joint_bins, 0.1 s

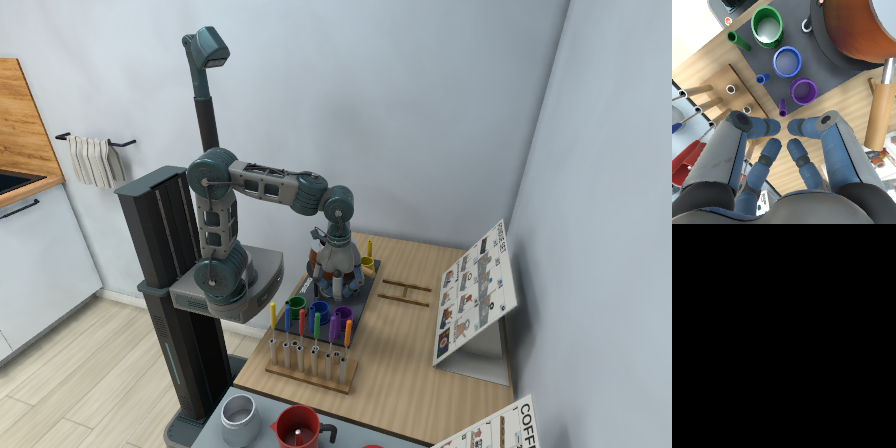R joints 61 -73 -2 113 -4 69 3, 437 -71 1038, -1 2 -100, 97 22 0, 20, tips 0 -20 156, 20 0 155, 0 19 156, -18 0 156. Torso joints 592. Base. Camera 656 -794 1671, -26 83 -49, 95 30 0

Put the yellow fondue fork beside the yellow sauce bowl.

130 128 122 130 131 131 135 38 128 128 128 128 128 128 128 128 128 128 128 128 128 128 128 128
